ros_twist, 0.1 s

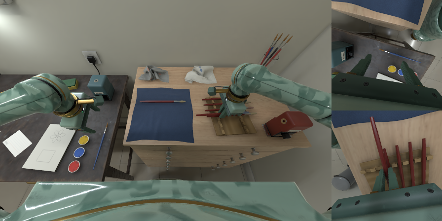R 417 -246 872, -1 0 -100, 100 6 -1, 10. L 365 279 913, 18 0 -98, -98 0 -18, 79. Base. Head 0 58. Camera 143 0 1339, 53 0 -85, 0 -100 0

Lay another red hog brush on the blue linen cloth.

right_twist: {linear: {x: 0.054, y: 0.159, z: 0.003}, angular: {x: 0.00, y: -0.07, z: -0.13}}
right_gripper: {position: 0.008}
left_twist: {linear: {x: 0.000, y: 0.000, z: 0.000}, angular: {x: 0.00, y: 0.00, z: 0.00}}
left_gripper: {position: 0.079}
cmd_vel: {linear: {x: 0.000, y: 0.000}, angular: {z: 0.00}}
head: {pan: 0.00, tilt: 0.00}
